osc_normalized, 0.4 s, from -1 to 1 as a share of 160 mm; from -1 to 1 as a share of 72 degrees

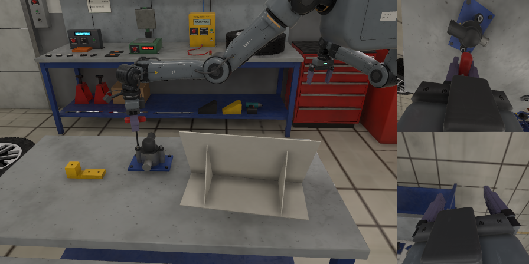R 527 -170 1046, 9 1 -100, 0 -100 -1, 94. L 205 782 1034, 0 0 -100, -100 -4 0, 22. Base. Camera -866 709 1554, 87 -14 -47, -17 -98 -2

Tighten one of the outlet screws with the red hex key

[0.000, 0.000, 0.000, 0.000, 0.000, 0.000, -1.00, 0.003, -0.008, -0.002, 0.001, 0.001, -0.700, 1.00, 0.000, 0.000, 0.000]
